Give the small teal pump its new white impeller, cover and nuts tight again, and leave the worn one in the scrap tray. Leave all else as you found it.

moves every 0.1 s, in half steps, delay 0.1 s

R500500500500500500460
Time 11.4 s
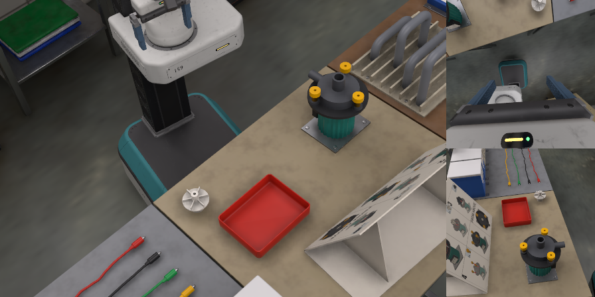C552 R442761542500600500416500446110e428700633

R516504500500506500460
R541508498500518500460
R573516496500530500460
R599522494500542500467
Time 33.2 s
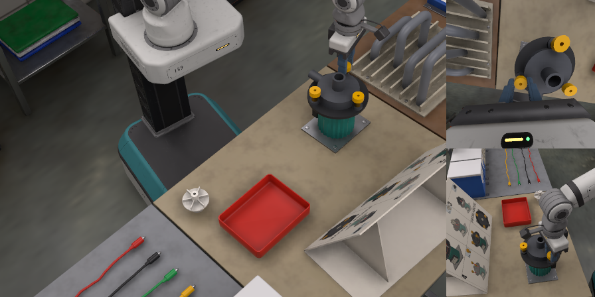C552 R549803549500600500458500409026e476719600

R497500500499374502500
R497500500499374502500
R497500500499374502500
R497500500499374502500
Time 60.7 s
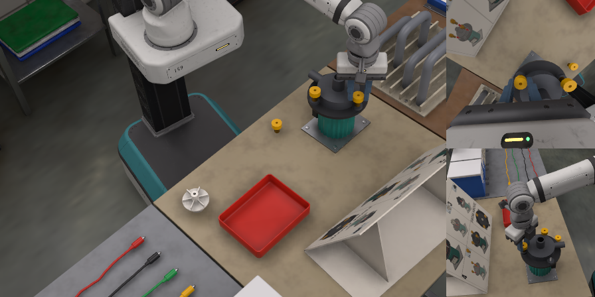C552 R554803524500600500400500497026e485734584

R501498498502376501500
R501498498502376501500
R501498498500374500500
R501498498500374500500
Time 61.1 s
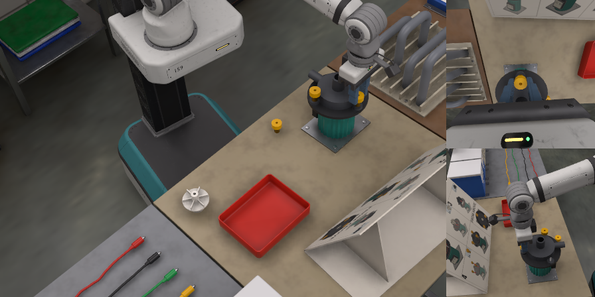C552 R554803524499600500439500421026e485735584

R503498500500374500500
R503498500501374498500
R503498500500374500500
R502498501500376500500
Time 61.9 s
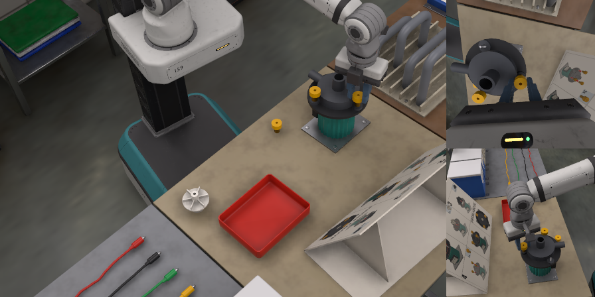C552 R554803523500600500591500459026e484734584

R502498501500374500500
R502498501500386500510
R502498501500440500509
R500498500500504500500
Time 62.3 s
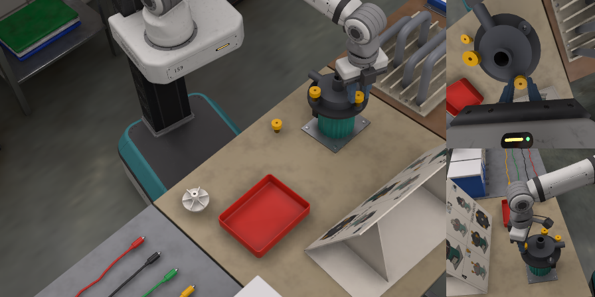C552 R554803523500600500594500535026e484734584

R499500502500566500500
R497500500500606500500
R500500500500622500500
R500500500500624500500
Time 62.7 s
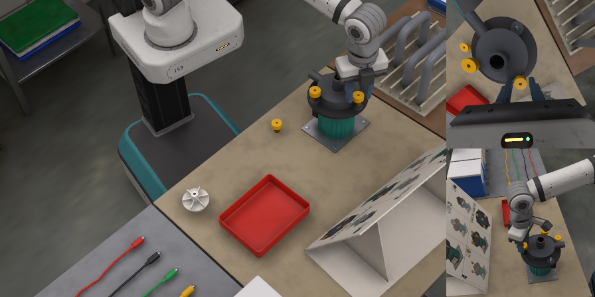C552 R554803523500600500598500522035e484734584

R500500500500626500500
R499498502500626500500
R500498500500626500500
R500500500500626500500
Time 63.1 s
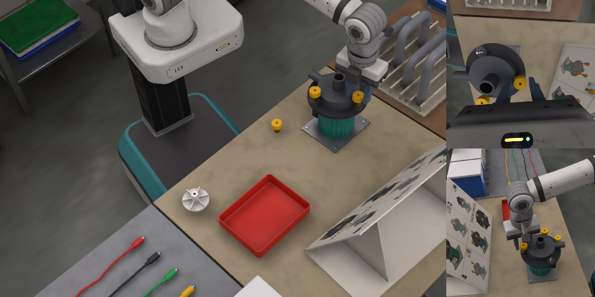C552 R554803523500600500571500429035e485734584

R500500500500626500500
R499500502500624500500
R500500500500624500500
R500500500500626500500
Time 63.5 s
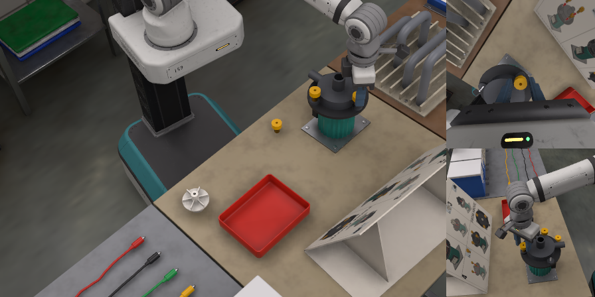C552 R554803523500600500489500401035e485734584

R500500500500626500500
R499498502500624500500
R500498500500624500500
R500500500498626499500
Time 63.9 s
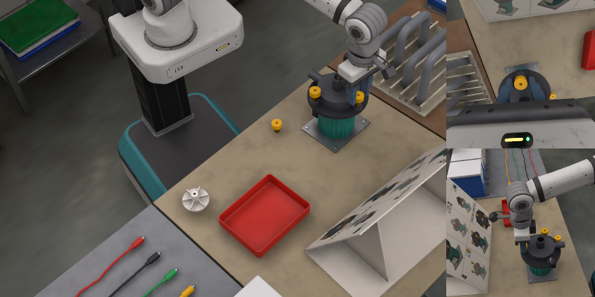C552 R554803523500600500415500447035e485735584

R500500500498626499500
R499500502500626500500
R500498500500626500500
R500500500500624500500
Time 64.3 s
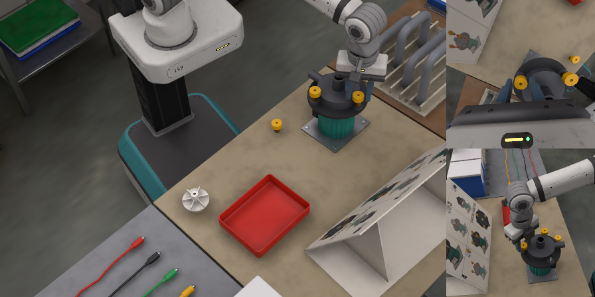C552 R554803524500600500406500533035e485734584

R500500500498624499500
R500500500498614499481
R500500500500560500500
R500498500500496500500
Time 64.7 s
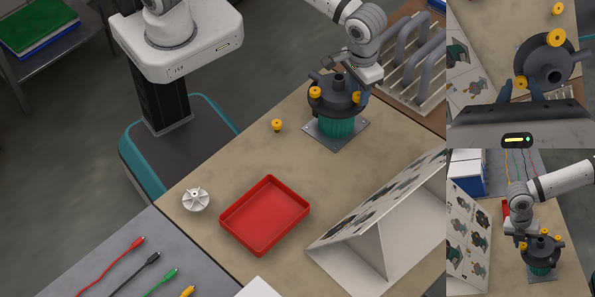C552 R554803523500600500456500590035e485734584

R500498500500434500500
R500498500500396500500
R500498500500378500500
R500498500500374500500
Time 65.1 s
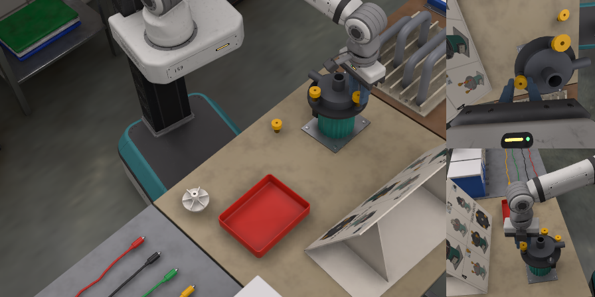C552 R554803524500600500436500577026e485734584

R500498500500374500500
R500498500502374501500
R500498500502374501500
R501498498500374500500
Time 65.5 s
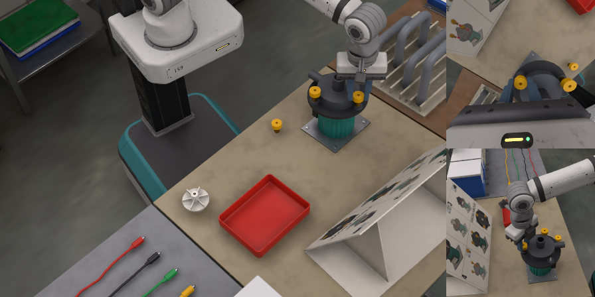C552 R554803524500600500400500509026e484734584

R501498498500374500500
R501498498500376500500
R501498498500376500500
R501498498500374500500
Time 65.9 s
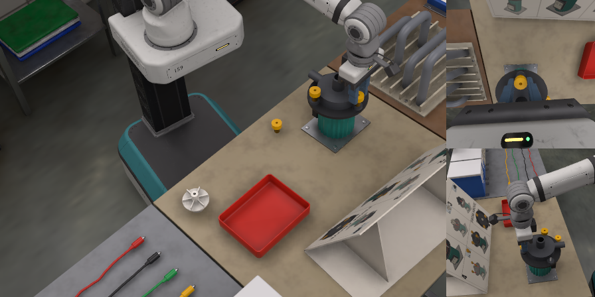C552 R554803524500600500440500420026e484734584

R501498498500374500500
R503498500500374500500
R502498501500374500500
R502498501500374500500
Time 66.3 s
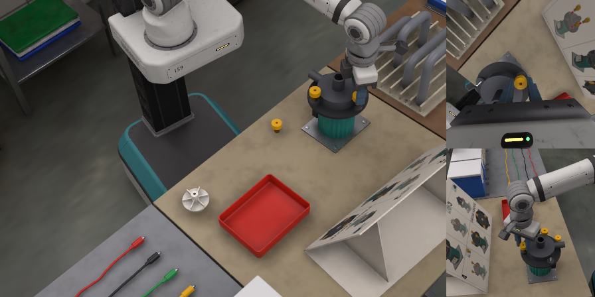C552 R554803523500600500525500403026e484734584

R502498501500376500500
R502498501500376500500
R502498501500374500500
R502498501500374500500
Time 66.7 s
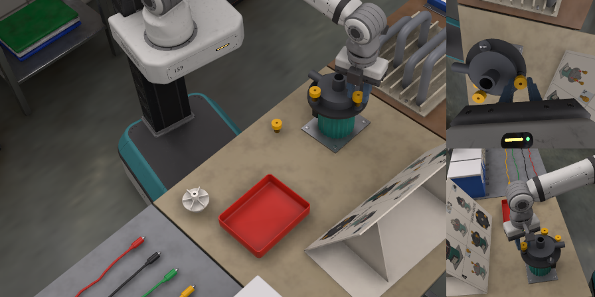C552 R554803523500600500591500458026e484734584

R502498501500374500500
R502498501500382500500
R500498500500424500500
R500498500500470500500
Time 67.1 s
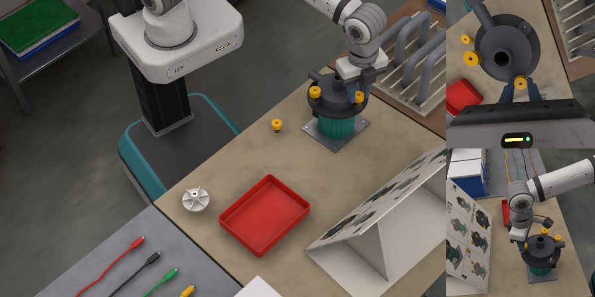C552 R554803523500600500590500544026e485734584

hold
hold
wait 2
R500500500500516500510
R500500500500536500508
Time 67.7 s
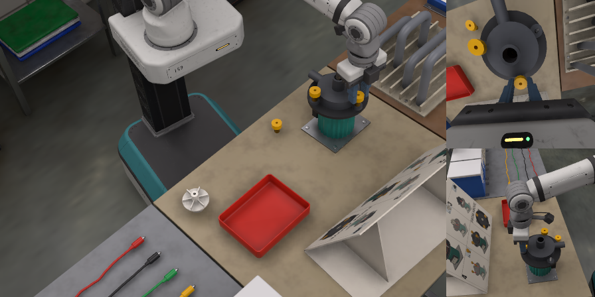C552 R554803523500600500583500555026e485734584

R500498500500572500500
R499500502500604500500
R499500502500622500500
R500500500500626500500
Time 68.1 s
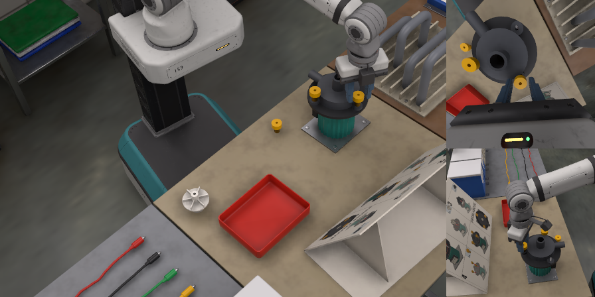C552 R554803523500600500599500511034e484734584

R500498500500626500500
R500500500500626500500
R499500502500626500500
R500500500500624500500
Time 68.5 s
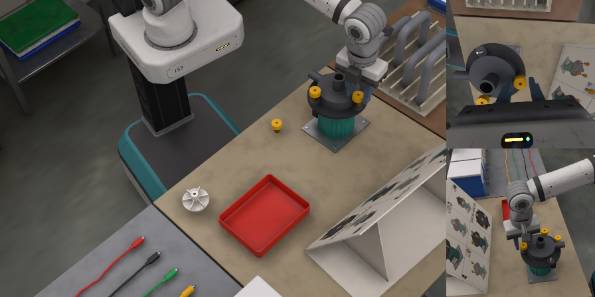C552 R554803523500600500570500429034e484734584

R500498500500624500500
R500498500500626500500
R499500502500626500500
R499500502500626500500
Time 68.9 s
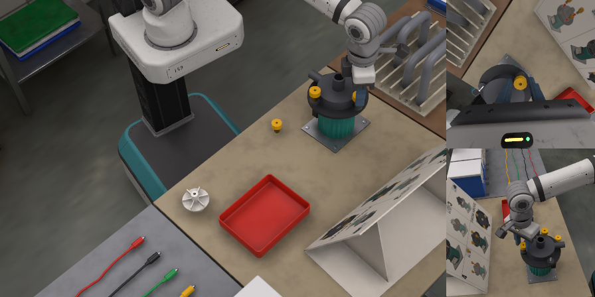C552 R554803523500600500489500401034e484734584

R500500500500624500500
R500498500500624500500
R500500500500626500500
R500500500500626500500
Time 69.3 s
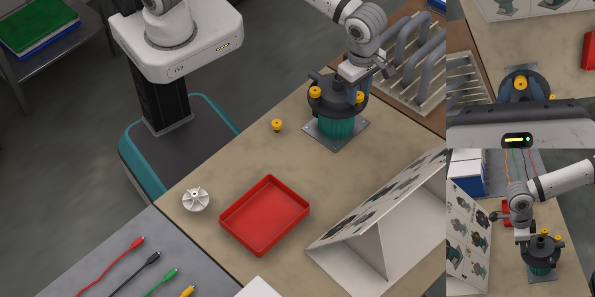C552 R554803523500600500415500447034e485734584

R500500500500626500500
R500500500500626500500
R499500502498624499500
R500500500498624499500
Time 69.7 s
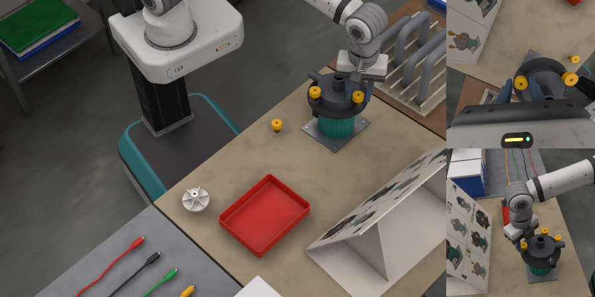C552 R554803523499600500406499533034e485735584

R500498500498626499500
R500498500500626500500
R499500502500626500500
R500500500500614500481
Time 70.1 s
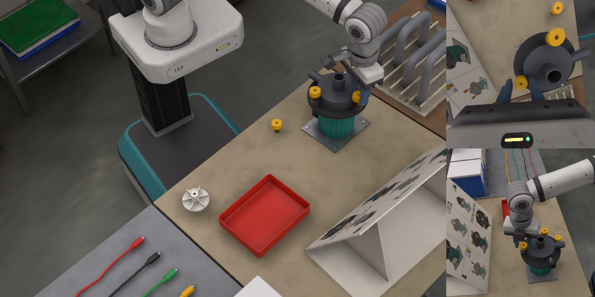C552 R554803523500600500467500594034e485735584

R500500500500560500500
R500498500500494500500
R499500502500434500500
R500500500500396500500
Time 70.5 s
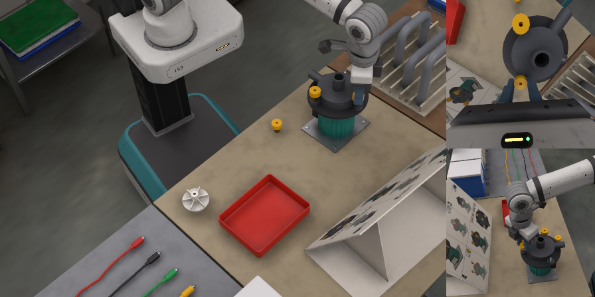C552 R554803523500600500511500599027e485735584

R500500500500378500500
R500500500500374500500
R500500500500374500500
R500500500500374500500
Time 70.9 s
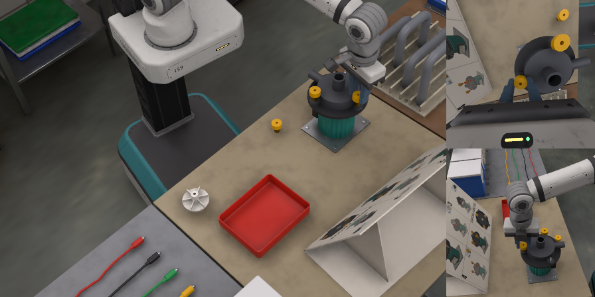C552 R554803524500600500436500577026e485735584

R500500500500374500500
R500500500502374501500
R501500498502374501500
R501500498500374500500
